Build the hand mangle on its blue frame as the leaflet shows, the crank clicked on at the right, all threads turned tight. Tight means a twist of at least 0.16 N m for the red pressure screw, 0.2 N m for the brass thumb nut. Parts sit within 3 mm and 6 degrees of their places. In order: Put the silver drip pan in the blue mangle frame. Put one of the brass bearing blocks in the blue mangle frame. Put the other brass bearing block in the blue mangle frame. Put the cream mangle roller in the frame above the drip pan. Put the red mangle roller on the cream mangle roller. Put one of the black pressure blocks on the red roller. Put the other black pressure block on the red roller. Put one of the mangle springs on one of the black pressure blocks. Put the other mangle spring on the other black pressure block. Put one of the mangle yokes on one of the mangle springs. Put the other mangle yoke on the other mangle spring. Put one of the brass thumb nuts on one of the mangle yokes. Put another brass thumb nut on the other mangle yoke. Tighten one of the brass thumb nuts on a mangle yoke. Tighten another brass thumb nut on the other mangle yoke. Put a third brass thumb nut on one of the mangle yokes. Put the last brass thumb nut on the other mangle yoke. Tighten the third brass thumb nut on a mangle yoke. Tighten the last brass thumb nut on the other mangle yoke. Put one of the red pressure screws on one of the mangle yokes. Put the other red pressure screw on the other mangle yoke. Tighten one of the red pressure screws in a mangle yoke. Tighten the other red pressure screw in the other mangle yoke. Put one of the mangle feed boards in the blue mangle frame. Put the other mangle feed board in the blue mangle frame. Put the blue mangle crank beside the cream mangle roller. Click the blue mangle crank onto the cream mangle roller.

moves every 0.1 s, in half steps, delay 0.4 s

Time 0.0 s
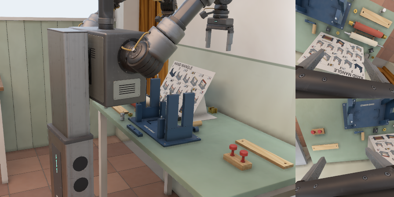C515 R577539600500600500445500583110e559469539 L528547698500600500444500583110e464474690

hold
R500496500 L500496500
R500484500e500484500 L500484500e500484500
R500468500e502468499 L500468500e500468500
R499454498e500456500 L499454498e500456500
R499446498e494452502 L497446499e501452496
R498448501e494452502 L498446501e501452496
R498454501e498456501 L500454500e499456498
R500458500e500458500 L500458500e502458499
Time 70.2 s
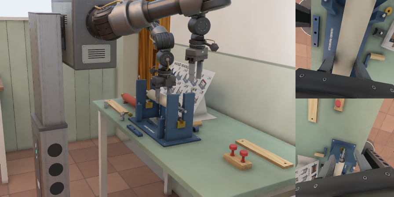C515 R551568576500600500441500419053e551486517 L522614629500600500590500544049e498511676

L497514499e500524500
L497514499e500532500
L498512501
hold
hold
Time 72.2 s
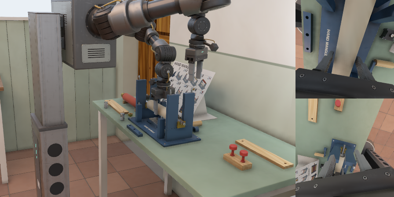C515 R551568576500600500441500419053e551486517 L521623629500600500590500544061e497525677

L473394562e482394565
L466398575500500500500e470384572
L464404580e459394577
L461412589e449414585
L458418595
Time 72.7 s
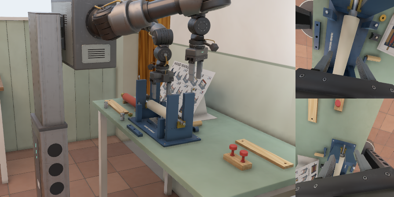C515 R551568576500600500441500419053e550486516 L518599638501600500590499544065e495506689

L453436605
L450456612
L449482617501498502500
L448508619e420502595
L448534615e424520587
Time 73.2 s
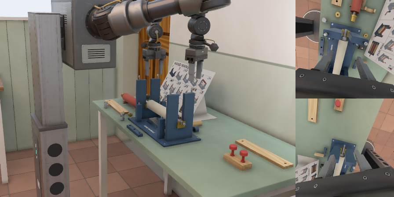C515 R551568576500600500441500419053e551486516 L508577661501600500590499544065e481484712

L454552607e430540579
L456568600e435552569
L456578595e435558562
L460582592e435568556
L460584592
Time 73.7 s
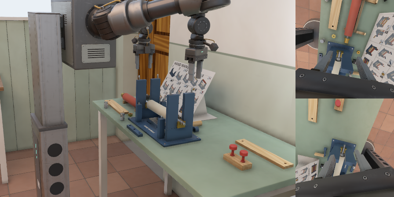C515 R551568576500600500441500419053e551486516 L493583694500600500589500545065e461487736

L459586590
L461584589
L459582590
L461578589
L463570584
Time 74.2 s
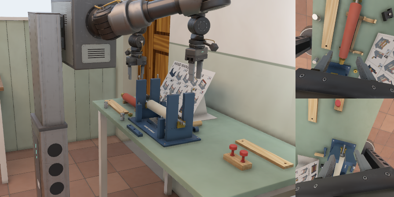C515 R551568576500600500441500419053e551486516 L484603716500600500589500545065e443504751

L466560575
L476542553
L486524532e476522504
L496508514
hold
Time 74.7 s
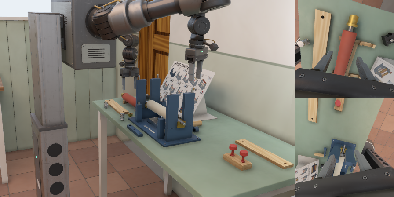C515 R551568576500600500441500419053e551486516 L473624740500600500589500545065e428517756

hold
hold
hold
hold
hold
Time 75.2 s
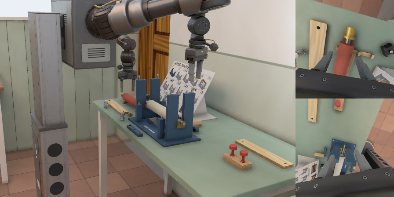C515 R551568576500600500441500419053e551486517 L472626743500600500589500545065e425520757

L502500499
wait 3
L507500485
L517500464
L533502436
L542504418
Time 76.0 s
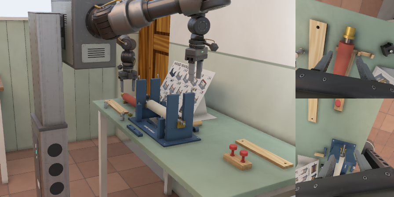C515 R551568576500600500441500419053e551486517 L472626743500600500589500545065e425520757

L542508418
L534516431e561516475
L521538461e543524479
L506558487498502501500
L498556501
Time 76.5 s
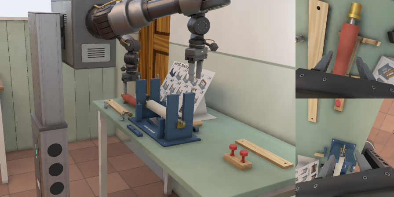C515 R551568576500600500441500419053e551486517 L480627727500600500589500545065e437523753

L499538503500500500471
L500518500
L499508498
hold
hold
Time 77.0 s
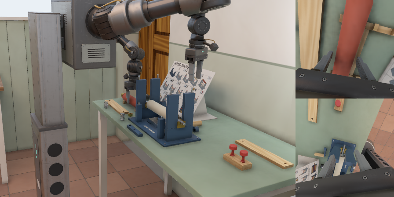C515 R551568576500600500441500419053e551486517 L483639722499600500589501545056e444530749

hold
hold
L500502500
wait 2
L500484500
L500462500
L504420499
L501382497e485426518
L499362498e482412517
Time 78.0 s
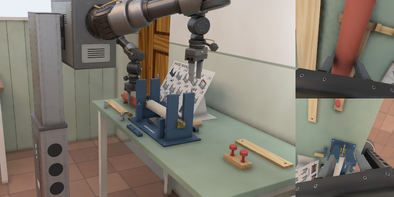C515 R551568576500600500441500419053e551486517 L483639722500600500589500545049e444531749

L501358496e481406513
L502360487e489408504
L506362475e500410494
L509372452e515398482
L511380428e533400467
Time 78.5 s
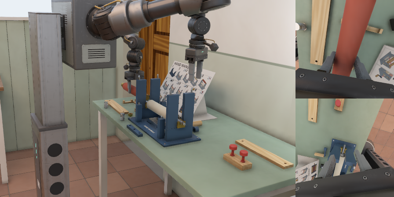C515 R551568576500600500441500419053e551486517 L483611721500600500589500545049e440513752

L513388409e545396453
L516400399e550400443
L517416389e558416436
L516434380e568438428
L518458373e580456418
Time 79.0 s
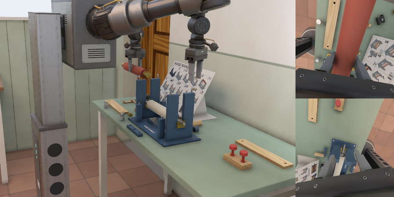C515 R551568576500600500441500419053e551486517 L485583710500600500589500545049e445488747

L520480366e588472406
L521490364e589482396
L520492362e583488391
L518494373e569492394
L515494389e554494403
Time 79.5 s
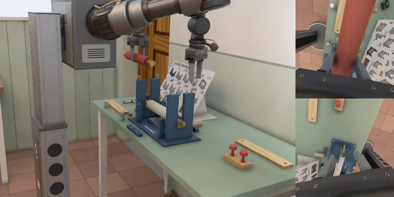C515 R551568576500600500441500419053e551486517 L490567677500600501589500545049e464473726

L510494423e534496431
L504494456e516496461
L502494482e506500481
L501494496e501498496
Le499498498
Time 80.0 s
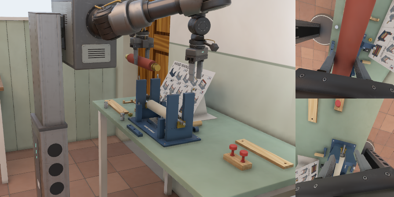C515 R551568576500600500441500419053e551486517 L495566647499600501589500545049e481472701

hold
hold
hold
L498494501
L496494501
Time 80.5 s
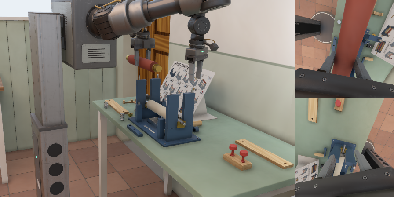C515 R551568576500600500441500419053e551486517 L495566644500600500589500545049e483472699

hold
hold
hold
L514494491
L531496481
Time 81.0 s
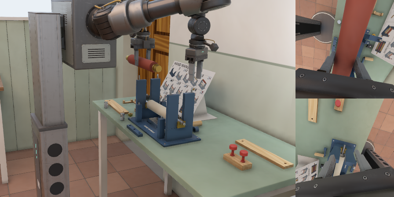C515 R551568576500600500441500419053e551486517 L495566644500600500589500545049e482472699

L557500468
L576506457
L586512449e528518433
L586520449e529522429
L569532462e526530440
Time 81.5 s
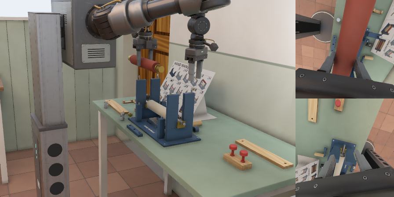C515 R551568576500600500441500419053e551486517 L503567640499600500590501545049e485473695

L547544476e522536459
L521554488e518542477
L505554496e514540491
L498540501499500498500e509530497
L498522501e506518498
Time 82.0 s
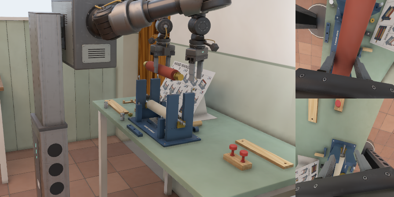C515 R551569576500600500441500419053e551486517 L521575630499600500589501545049e492481679

L497514499e504512499
L498512501e503510497
L498512501e503510497
L498510501e502508499
R498498501 L498504501e501504497
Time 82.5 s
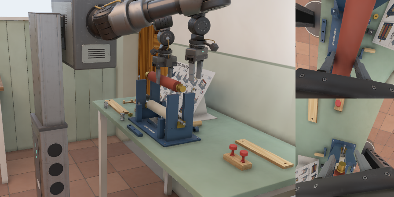C515 R551568576500600500441500419053e551486517 L522587629500600500589500545049e495489678

Le499500498
hold
hold
L498510501
L498532501
